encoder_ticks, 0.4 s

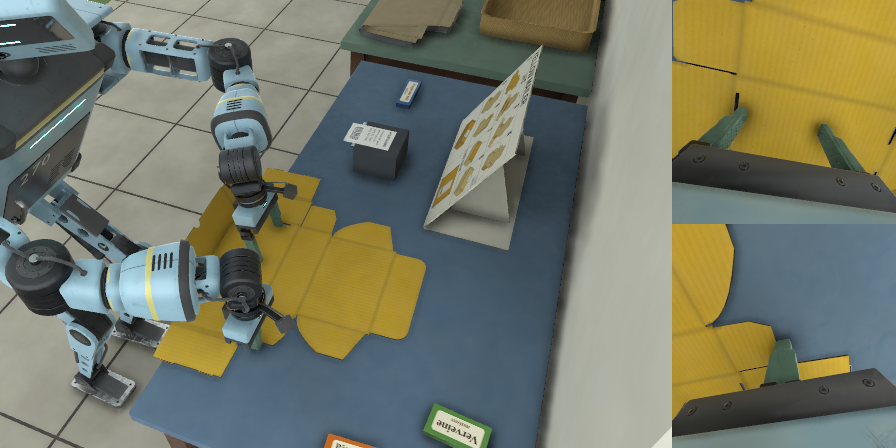R joints 116 18 -85 46 85 -87 27, 684 -198 793, 0 2 -100, 2 -100 -2, 0. L joints 120 15 -95 81 -101 80 -112, 596 46 796, 18 0 -98, 2 -100 0, 99. Torso joints 320. Base. Camera 1040 -700 1755, -24 64 -73, 94 35 -1
3368,2247,1076,2576,3013,1058,2360,0,3413,2223,965,2966,894,2955,778,99,320,0,0,2048

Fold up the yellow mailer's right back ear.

3366,2267,1112,2583,3046,1064,2337,0,3399,2220,958,2959,889,2941,770,99,320,0,0,2048
